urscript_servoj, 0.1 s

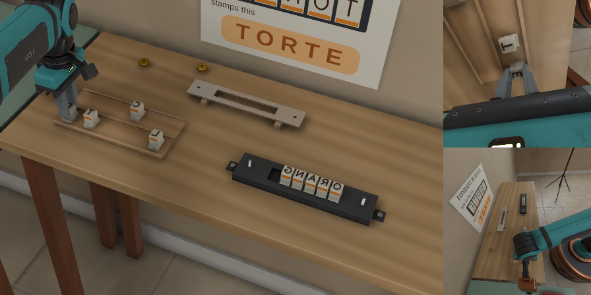R joints -13 6 99 0 74 -73, 695 144 38, 0 0 -100, -100 8 0, 21. Camera -122 -441 897, 67 21 -71, 32 -95 2
servoj([-0.2225, 0.1056, 1.7348, 0.0010, 1.3001, -1.2704])
rq_move(206)

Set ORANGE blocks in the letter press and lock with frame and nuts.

servoj([-0.2215, 0.1033, 1.7380, 0.0010, 1.2933, -1.2714])
rq_move(222)
